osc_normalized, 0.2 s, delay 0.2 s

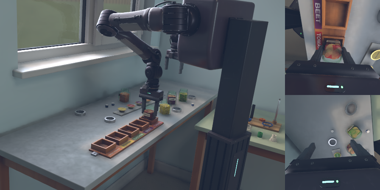R 572 -398 997, 0 0 -100, -100 0 0, 110. L 310 54 877, 0 0 -100, 95 30 0, 56. Base. Camera -722 1136 1421, 68 -67 -29, -68 -73 9

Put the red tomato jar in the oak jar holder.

[-0.003, 0.002, 0.000, 0.000, 0.000, 0.000, -0.27, 0.001, 0.003, -0.002, 0.003, 0.004, -0.001, -0.34, 0.000, 0.000, 0.000]
